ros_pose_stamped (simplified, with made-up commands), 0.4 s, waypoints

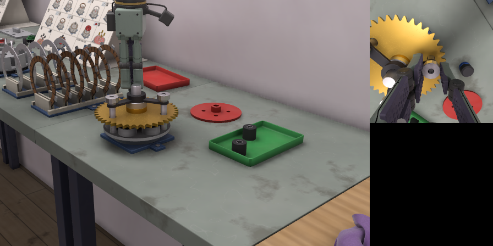R 559 -243 113, 1 0 -100, 82 57 1, 24. Base. Camera -193 -908 417, 76 53 -38, 58 -81 1
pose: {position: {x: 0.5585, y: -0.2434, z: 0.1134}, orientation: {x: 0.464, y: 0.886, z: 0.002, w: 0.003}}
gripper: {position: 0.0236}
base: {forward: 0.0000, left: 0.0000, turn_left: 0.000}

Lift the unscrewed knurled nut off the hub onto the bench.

pose: {position: {x: 0.5585, y: -0.2434, z: 0.1134}, orientation: {x: -0.005, y: 1.000, z: 0.000, w: 0.001}}
gripper: {position: 0.0129}
